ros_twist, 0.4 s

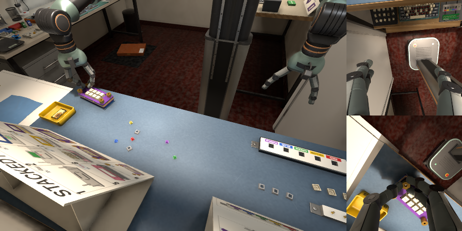R 366 -474 47, 0 1 -100, -68 74 0, 6, tips 0 -11 145, 12 12 146, -12 11 147. L 173 263 62, -1 -1 -100, -13 -99 1, 126, tips 0 75 145, 12 -74 147, -12 -74 147. Base. Camera 749 74 471, -61 -27 -75, -37 93 -3

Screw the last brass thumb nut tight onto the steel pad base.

right_twist: {linear: {x: -0.006, y: -0.002, z: -0.001}, angular: {x: 0.01, y: 0.00, z: -2.07}}
right_gripper: {position: 0.000}
right_thumb: {thumb_x: 0.000, thumb_y: 0.000, thumb_z: 0.000}
right_index: {index_x: 0.000, index_y: 0.000, index_z: 0.000}
right_middle: {middle_x: 0.000, middle_y: 0.000, middle_z: 0.000}
left_twist: {linear: {x: 0.000, y: 0.000, z: 0.000}, angular: {x: 0.00, y: 0.00, z: 0.00}}
left_gripper: {position: 0.126}
left_thumb: {thumb_x: 0.000, thumb_y: 0.000, thumb_z: 0.000}
left_index: {index_x: 0.000, index_y: 0.000, index_z: 0.000}
left_middle: {middle_x: 0.000, middle_y: 0.000, middle_z: 0.000}
cmd_vel: {linear: {x: 0.000, y: 0.000}, angular: {z: 0.000}}
